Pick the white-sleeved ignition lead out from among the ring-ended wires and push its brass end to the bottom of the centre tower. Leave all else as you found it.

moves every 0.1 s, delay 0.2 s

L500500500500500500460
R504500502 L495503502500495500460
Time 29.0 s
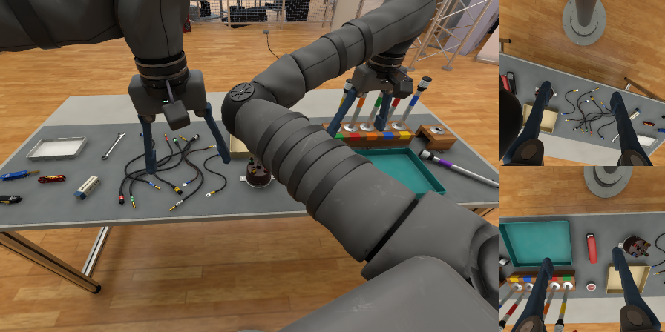C547 R567590368500600500402500481124e496553333 L467576325500600500402500481124e395511282

R510500504 L487507506500487500460
R516500507 L476514513500475500500
R519500508 L468522519500465500460
R520500509 L465530525500456500460
R520500508 L466537529500451500460
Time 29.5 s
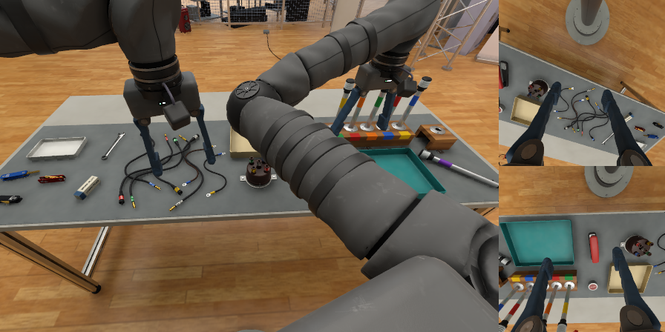C547 R570590370500600500402500482124e498552335 L463579327500600500406500465084e393513282

R520500508 L469543533500448500460
R520500508 L473547535500447500460
R520500509 L478552535500447500500
R520500509 L483555535501447501500
R516500507 L487559533501448501500
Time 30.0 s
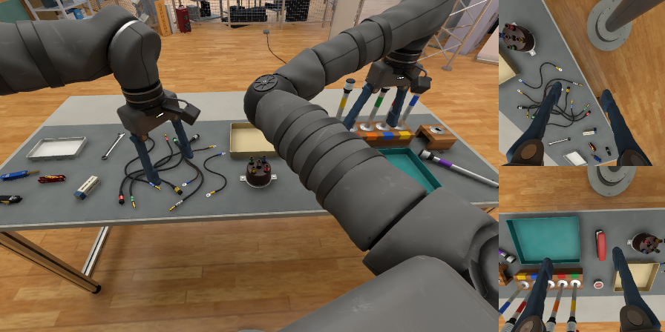C547 R578590373500600500402500481124e506552339 L450595340501600499450499413084e388523284

R510500504 L490561531501448501460
L493564528501448500475e508550514
L495565524501448500500e509552512
L498564519501451500500e509551509
L499561515501455500500
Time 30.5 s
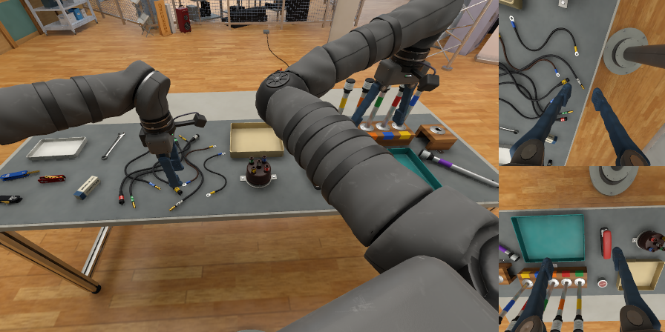C547 R583590375500600500402500481124e511552342 L445619352500600499521499402044e391540290

L500553510501461501500
L501543506501469501500
L501529502501479500500
hold
hold
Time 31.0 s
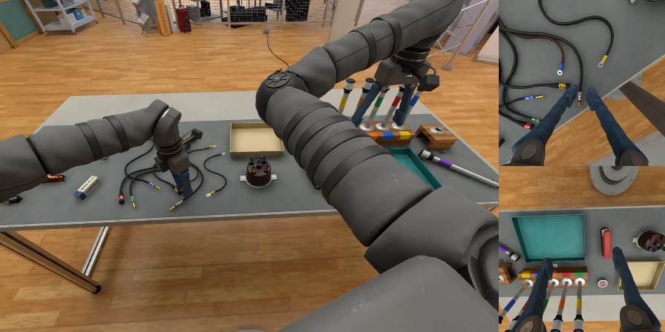C547 R583590375500600500402500482124e511552342 L445641357500600499570499429020e395558293

L501501500501499500500
hold
L500500500
L500502500
L500508500
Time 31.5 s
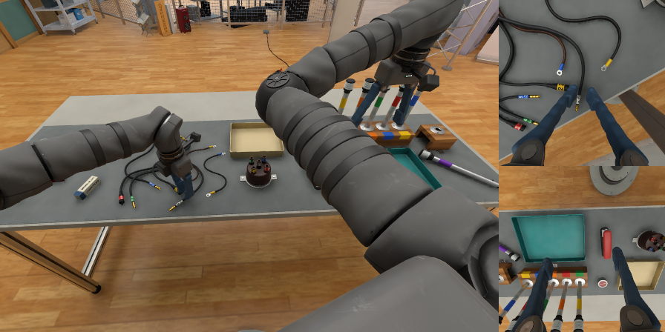C547 R583590375500600500402500481124e511552342 L445643357500600500575500434020e395561293

L501514500500499500500
L501517500
L501517500
L501514500
L500511500
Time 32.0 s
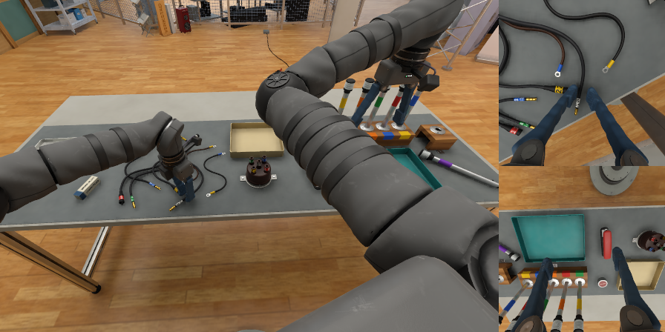C547 R583590375500600500402500482124e511552342 L445647357500600500575500434020e396563293

hold
hold
L500503500500500500490
L500503500500500500490
L500503500500500500490
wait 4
L500503500500500500491
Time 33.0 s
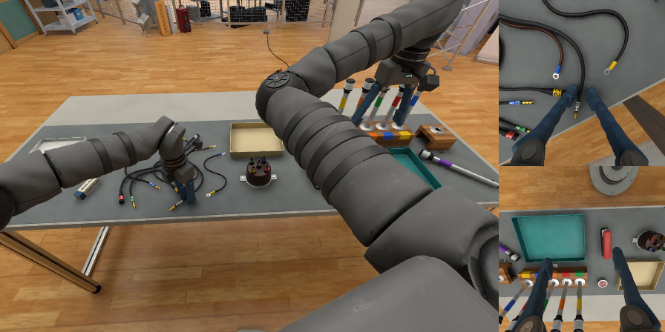C547 R583590375500600500402500482124e511552342 L445650358500600500575500434020e396565293

L500502500500500500490
hold
hold
hold
hold
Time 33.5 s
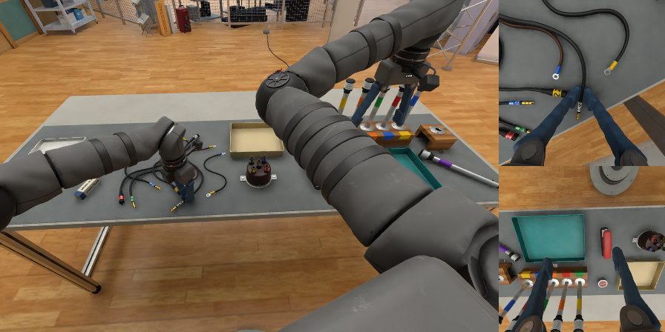C547 R583590375500600500402500482124e511552342 L445650357500600500575500434005e397565293

hold
L499493499
L497484496500498500500
L491474490500492500500
L484470482500487500500
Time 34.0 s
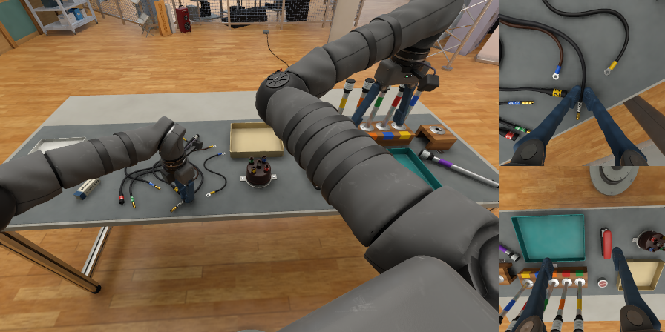C547 R583590375500600500402500482124e511552342 L445650357500600500575500434005e396565293

L476472474500482500500
L472478468500479500500
L468485464499477500500
L465491461499477500500
L464496459499479499500
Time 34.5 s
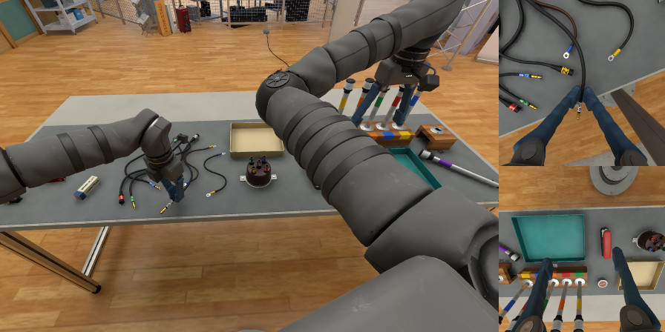C547 R583590375500600500402500481124e511552342 L439640350500600501586501448005e386559287

L463499458499482500500e461505461
L465502460499486500500e465505462
L468503464499489500500
L474504470499493500500
L480503477499496500500
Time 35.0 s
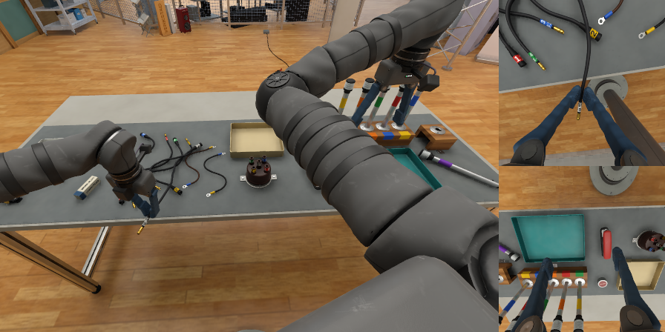C547 R583590375500600500402500481124e511552342 L425638334500600501597500474005e369559273

L488502486
L494501493
hold
hold
hold
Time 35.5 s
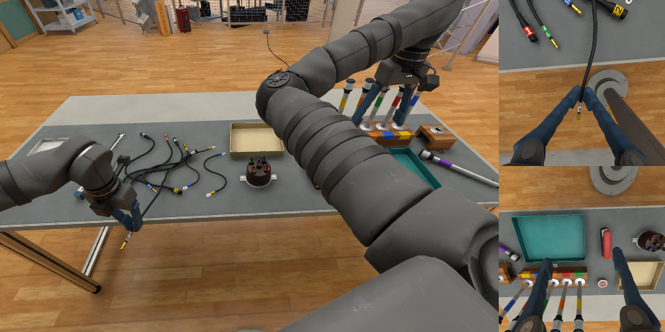C547 R583590375500600500402500482124e511552342 L417639326500600500598500480005e362560264

hold
hold
L500500500
hold
R500500500500500500460
R497497507501494498460
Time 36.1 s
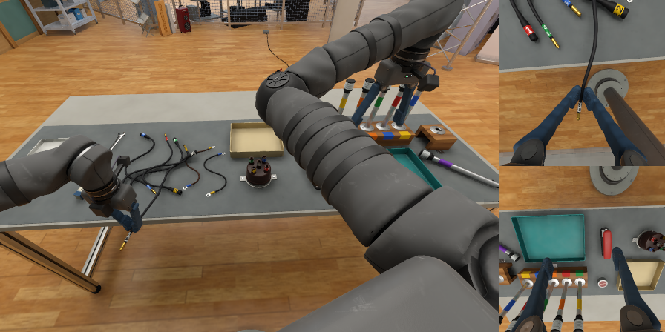C547 R583590375500600500402500482124e511552342 L417639326500600500598500480005e362559264

R494493517503487495460
R486487532505476490500
R478483544507466486500
R468481554507458482460
R460482558507454480460
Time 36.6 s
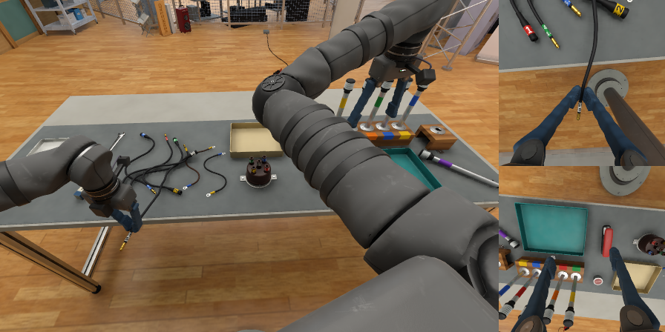C547 R581588381506600504406507466100e510553341 L417639326500600500598500480005e362559264

R451485558506453480460
R445488556506454480463
R440492552505455481500
R436496549504456481500e487535485
R432501544503458482500e498546490
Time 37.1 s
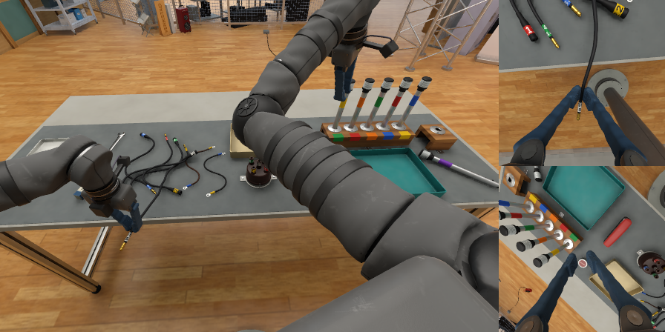C547 R564581404525595521449531420020e500559336 L417639325500600500598500480005e362559264

R430505539502459483500e508552493
R427510533502460484500e512550494
R425513529501461485500e510542493
R424517524501463486500e509536492
R424520520501464486500e506530491
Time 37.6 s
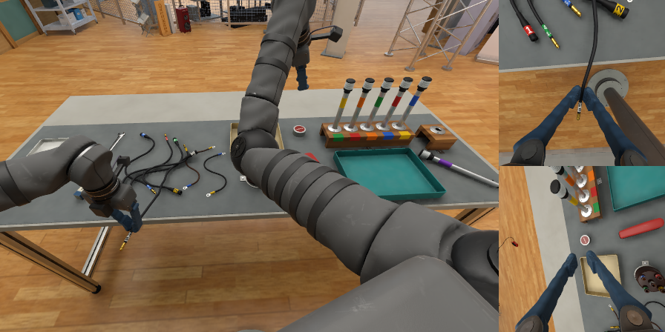C547 R537582421530587540509539408020e499575331 L417639325500600500598500480005e362559264

R424522515501465487500e506527491
R423525511500466488500e503523491
R423527507500467489500e504522492
R424529503500468489500e500519490
R425531499500468490500e502519491
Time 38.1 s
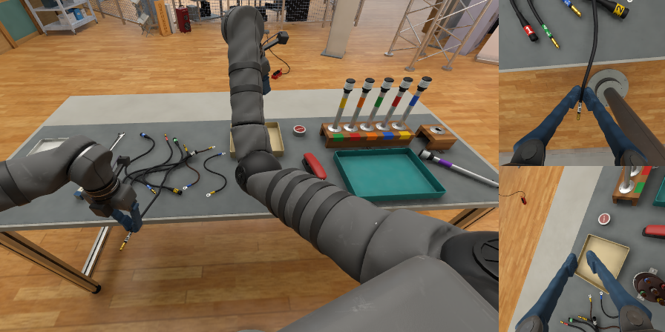C547 R506590428524581553558532425020e501587328 L417639326500600500598500480005e362559264

R426533495500468490500e499516489
R428535492499469491500e500516490
R429538489499469491500e500515490
R431540486499469492500e497514488
R433542483499468492500e499514489
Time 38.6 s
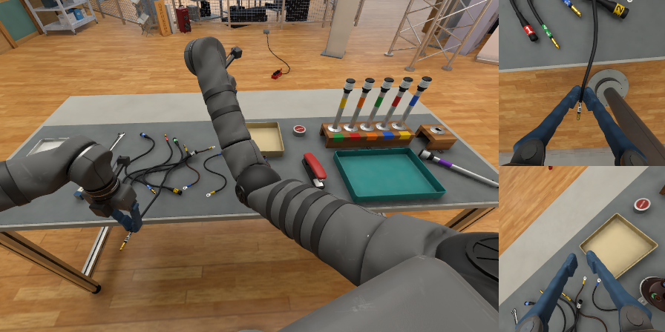C547 R476603427512579560588520457020e501594325 L417639325500600500598500480005e362559264

R435544480498468493500e499515489
R438547478498467493500e498514488
R443549477498466493500e497514487
R449550477498466494500
R460547481498468495500
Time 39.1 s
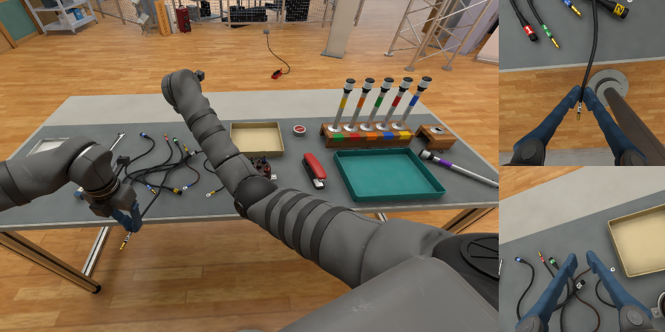C547 R450620420495580559600507499020e500598320 L417639326500600500598500480005e362559264

R471542485497471496500
R482534490498477497500
R490525494498482498500
R495516497499489499500
hold
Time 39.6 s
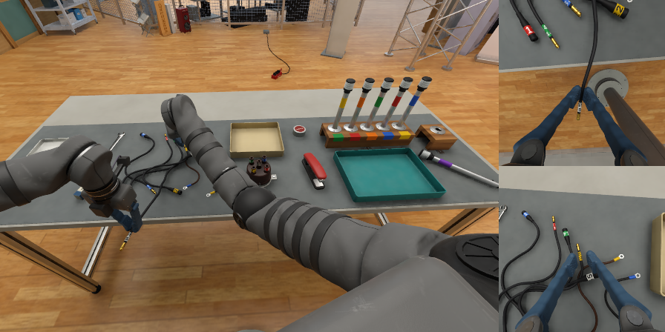C547 R436638414479583551593500538020e499603316 L417639326500600500598500480005e362559264

hold
R500501500500499500500
R501500501
hold
hold
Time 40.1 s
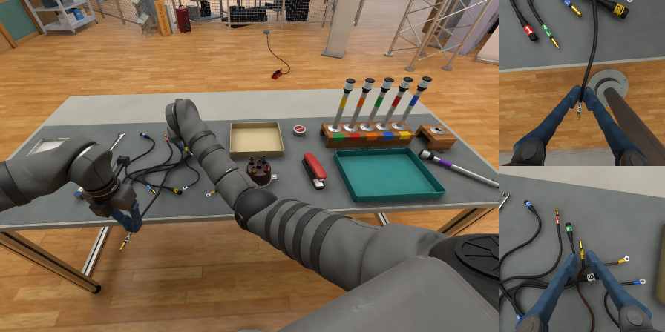C547 R435641413476584549590500545020e500604316 L417639326500600500598500480005e362560264

hold
R500507502
R499514504
R499518504
R499517503
R500514502
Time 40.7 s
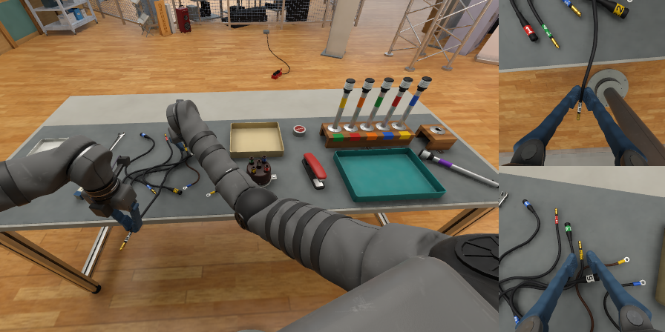C547 R435642414476584549589500545020e500603317 L417639326500600500598500480005e362560264

R500511501
R500507501
hold
hold
R500501500500500500480
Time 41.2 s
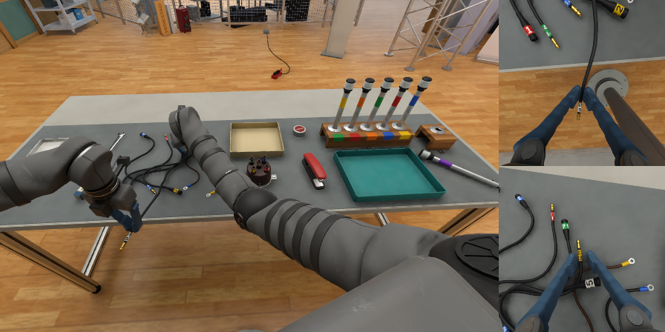C547 R435648415476584549589500545020e500603316 L417639325500600500598500480005e362559264

hold
hold
hold
hold
hold
hold
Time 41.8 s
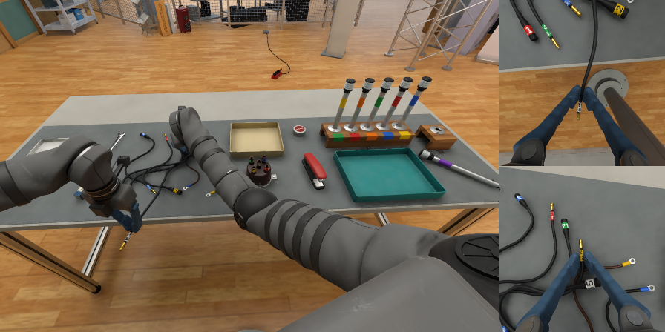C547 R435648415476584549589500545006e500604316 L417639326500600500598500480005e362560264

hold
hold
R499499504501499501500 L499500496
R497499509503497502500 L499499493
R496498515505496503500 L498498487
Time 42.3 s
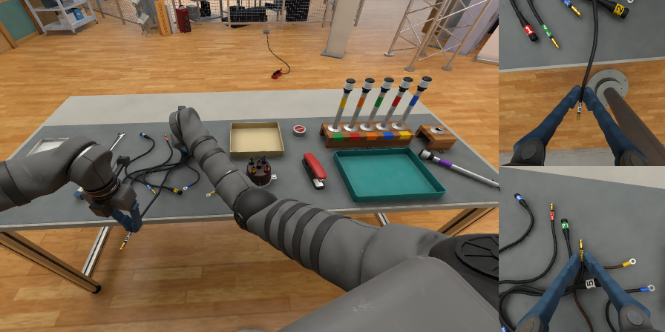C547 R435648415476584549589500545006e500603316 L417639326500600500598500480005e362560264

R494497520507494504500 L498497483
R493497523509494505500 L497497480
R493497526510493505500 L497497478
R492498526510493506500 L497497478
R493498527509493506500 L497497478
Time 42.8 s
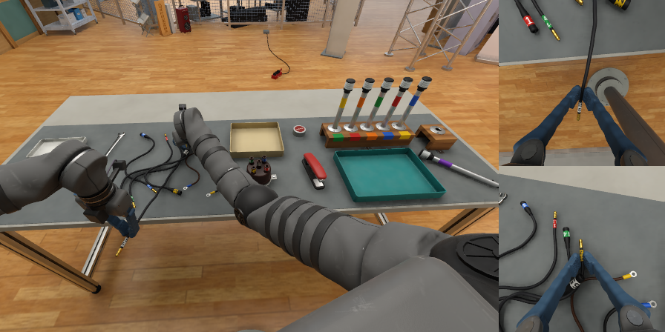C547 R433647421470579552587500550006e500602318 L416638321500600500598500480005e360559260

R493499524508493506500 L497498479
R494500521508494505500 L498498482
R495500514506496504500 L499498488
L499499494
hold
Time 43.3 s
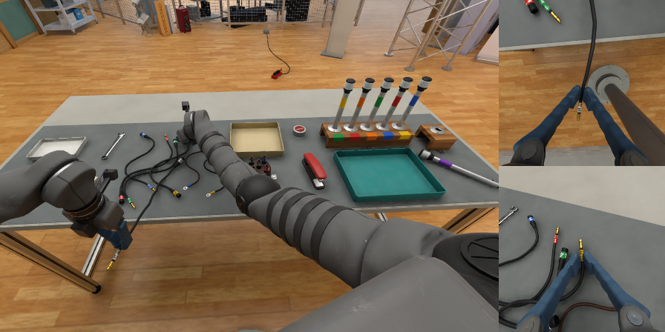C547 R430647431459570558581500558006e501598322 L415637312500600500598500480005e356558254

hold
hold
hold
hold
hold
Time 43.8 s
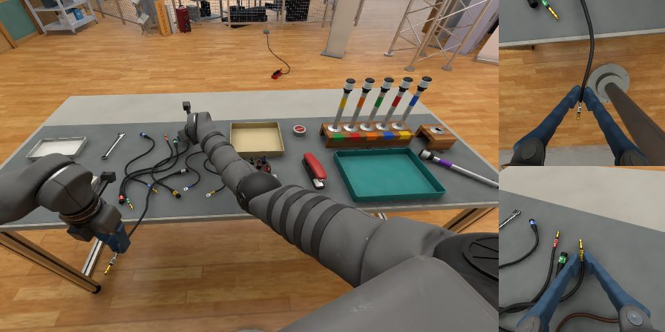C547 R429647432456567559581500559006e502597323 L414637311500600500598500480005e356558253

R500500500500500500518
hold
hold
hold
R500498500
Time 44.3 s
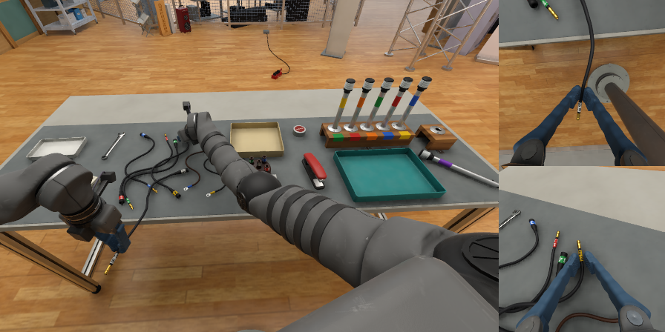C547 R430647432456567559581500559020e502597323 L414637311500600500598500480005e356558253

R502489498498501499500
R506476496496503499500 L500498501
R514461494494505498500 L502488505503502498500
R523450494493507497500 L506474511507503495500
R534445497492508496500 L511457520512506491500
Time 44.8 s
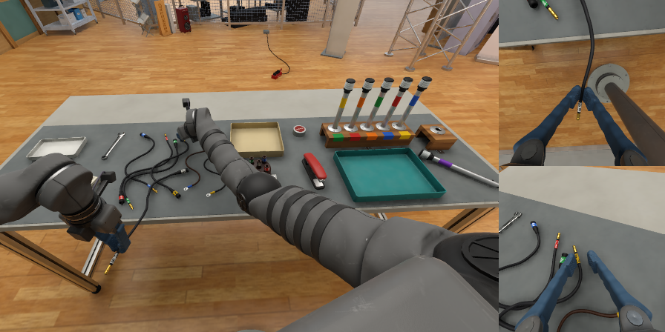C547 R430643432458569559581501558024e502597322 L414637311500600500598500480005e356558253

R543443500491509496500 L516445527516508488500
R551445504491509496500 L523437533519510486500
R556448506491509495500e513483520 L529433537521511485500
R561452509491508495500e513480521 L535434541522512484500
R563456510491508496500 L541436543523512483500
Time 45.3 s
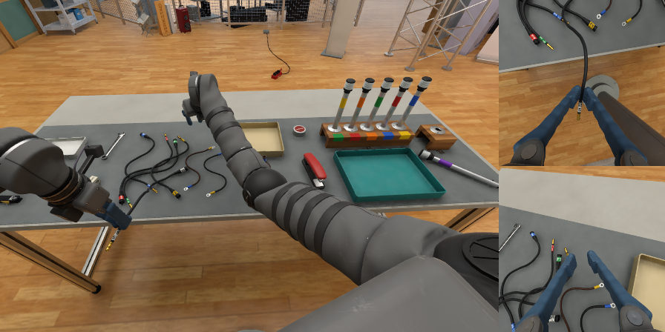C547 R446621431468577555588502548024e505597325 L420618320514597518595491470005e353555248

R566460512491508496500 L547442545523512483500
R568463512491508496500 L552447546524513482500
R569466513492508496500 L557455547524513482500
R570468513492508496500 L561461548524513482500
R571472514492508496500e537470525 L566469548524512482500
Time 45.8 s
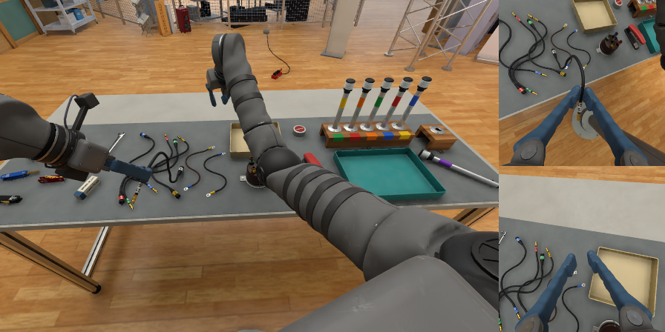C547 R471604435478584549592502538024e513589334 L438594338540582541585483450005e354555251

R572475514491508496500e538468524 L569477548523512482500
R569479513492508496500e537468521 L571486548523511483500
R564482510492508497500 L571494547523511483500
R553487508493506497500 L572503545522511484500
R541491506495505498500 L571511544522510484500
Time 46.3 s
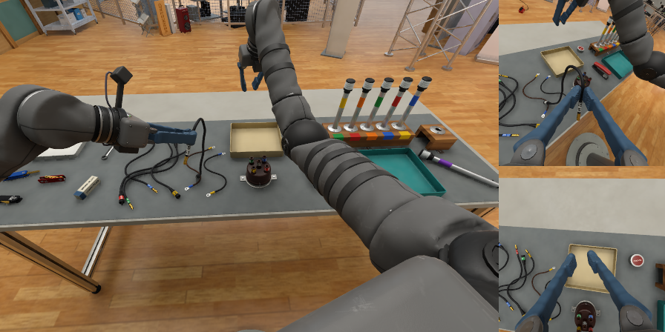C547 R499594440487590541596501527024e527578343 L465583357565555553571483431005e363567264

R525495503497503498500 L570522542521510484500
L566531539521510484500
L558540533520509485500
L549545528519508486500
L536547519516506488500
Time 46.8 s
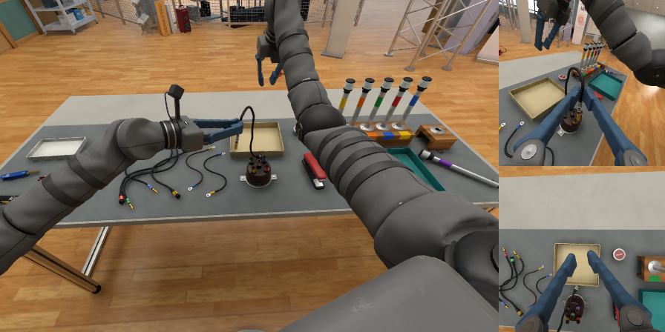C547 R512591442492593537598500522024e534571347 L493589373582523552555491417005e384589276

L525544512513505490500
L514535506509503493500
R500500500 L507524502506502496500
L503514500
hold
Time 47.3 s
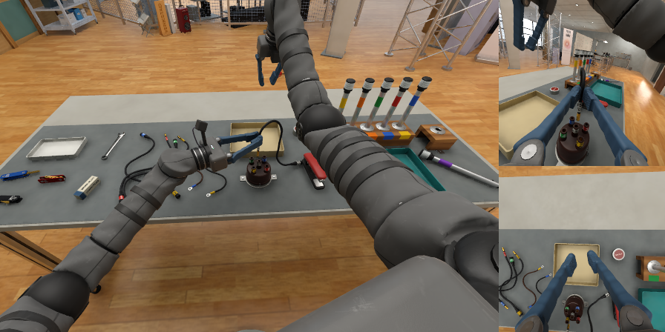C547 R513591442492593537598500522024e534571347 L505606380588500547547500412005e411613275

hold
hold
hold
L500502499503500498500
L500504499505500497500
L500506498505500497500
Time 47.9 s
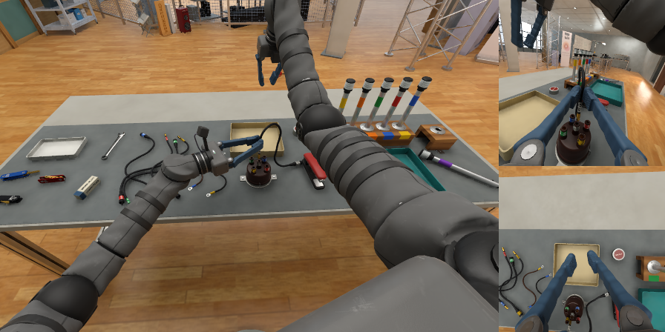C547 R513591442492593537598500522024e534571347 L506608380589499546546501411005e412614274

L500508499
L500508499
L500509500
L501510500
L500511500
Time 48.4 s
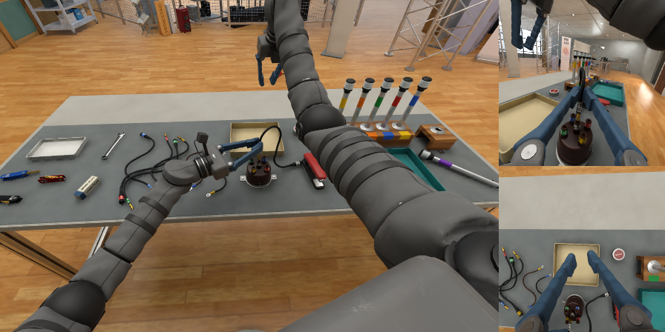C547 R513591442492593537598500522024e534571347 L505610379588494546546504412005e416618272

L500512500
L500512500
L499514500500500500500
L499516500
L499515500
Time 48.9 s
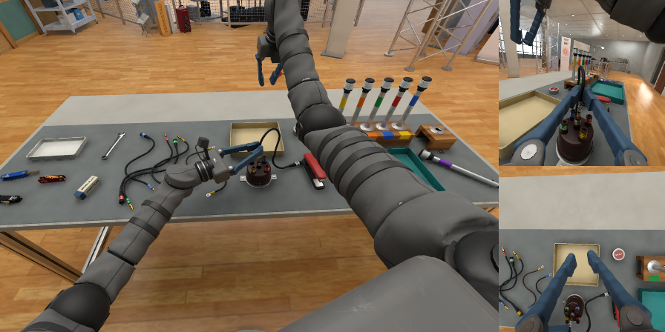C547 R513591442492593537598500522024e534571347 L506614379589494546546504411005e417619271

L499517500
L498519500
L499521500
R500501501 L499521500
hold
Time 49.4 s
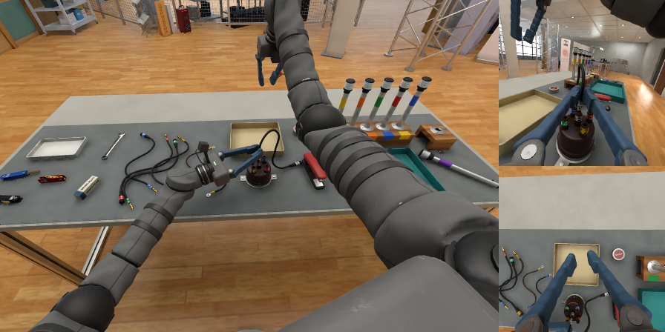C547 R513591442492593537598500522024e534571347 L505616379589492546546505411005e419620271

hold
hold
hold
hold
hold
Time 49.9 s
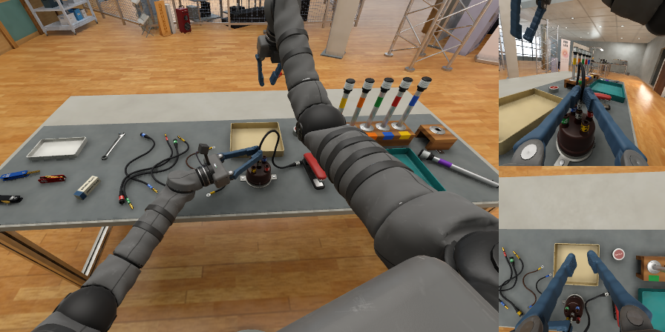C547 R513591442492593537598500522024e534571347 L505618379589491546546504411005e420620271

L500507500
L500499500
L501495500
L501493500
hold
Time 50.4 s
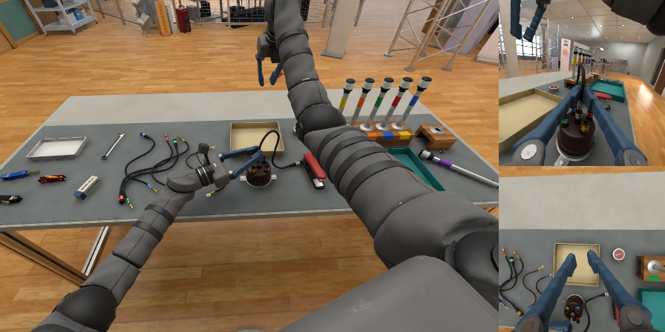C547 R513591442492593537598500522024e534570347 L505617379588492546546504411005e419620271

L500496500
hold
hold
hold
L500498500500500500535
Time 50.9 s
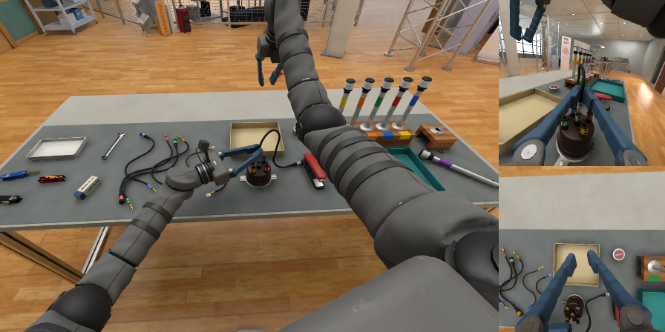C547 R513591442492593537598500522024e534570347 L505616379589494546546504412005e418619271

hold
hold
hold
hold
hold
L496501498
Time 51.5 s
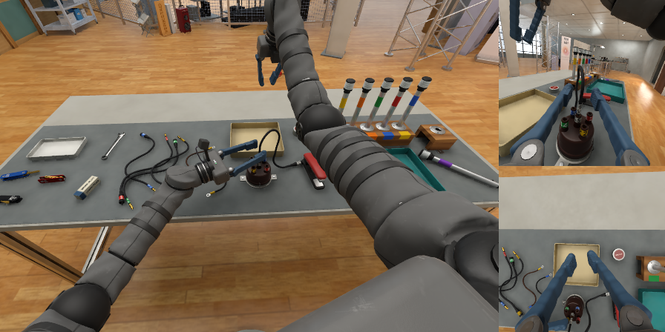C547 R513591442492593537598500522024e534570347 L506615379589494546546504411040e417619271

L488500494
L477498488
L465494481
L458488477
L456479476
L461475479
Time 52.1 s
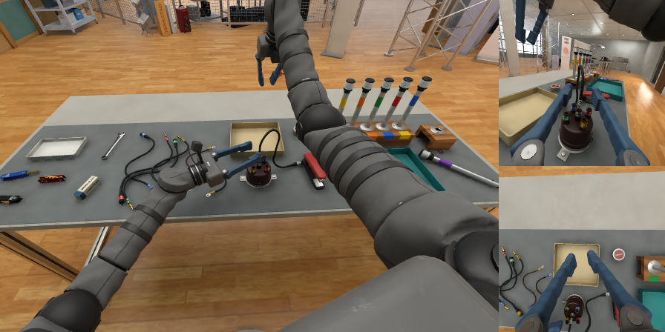C547 R513591442492593537598500522024e534570347 L500615376588495546547504412040e412620268

L471476484
L482482490
hold
hold
hold
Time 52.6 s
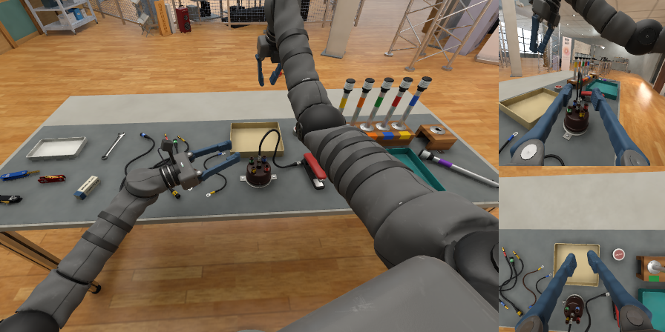C547 R513591442492593537598500522024e534571347 L485607369588495547547504412040e398619261

hold
hold
hold
hold
hold
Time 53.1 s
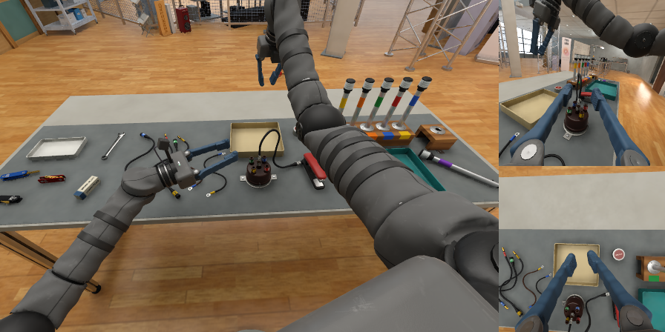C547 R513591442492593537598500522024e534571347 L484605368589494546546504412040e397618261

hold
hold
hold
hold
hold
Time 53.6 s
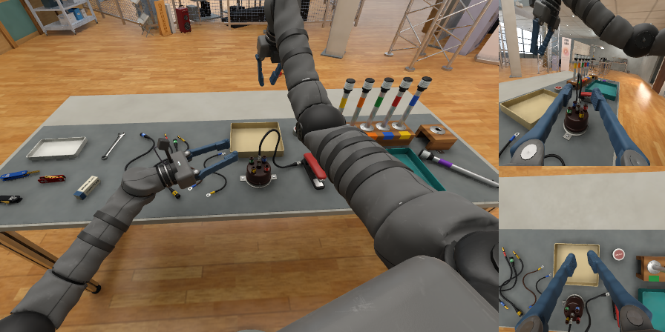C547 R513591442492593537598500522024e534570347 L485605368589494546546504411040e397618261

done
